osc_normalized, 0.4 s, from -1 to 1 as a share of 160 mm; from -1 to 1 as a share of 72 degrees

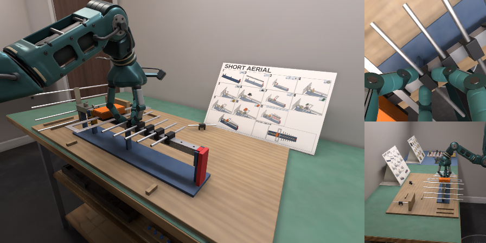R 375 18 126, -2 -3 -100, -91 -41 3, 20, tips 0 -19 152, 16 9 152, -15 8 151. Base. Camera 65 -361 315, 77 51 -38, 56 -82 5

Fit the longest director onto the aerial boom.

[0.001, -0.002, 0.039, 0.007, -0.007, 0.000, 0.64, 0.000, -0.014, 0.001, 0.022, 0.014, -0.001, -0.010, 0.006, 0.001, 0.000, 0.000, 0.000]
